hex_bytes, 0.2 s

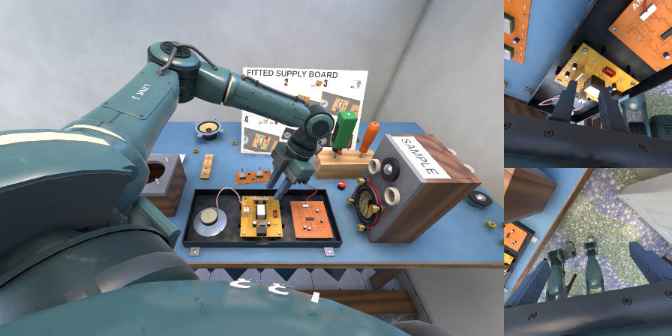R 389 217 104, 0 100 0, 77 0 -64, 110. L 61 437 359, -38 91 -17, 41 0 -91, 31. Base. Head 40 45. Camera 525, 0 70 71, 100 0 0

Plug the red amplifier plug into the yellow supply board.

8008008008008008000008977BD7AF79C94A6B5B7A800800800800800
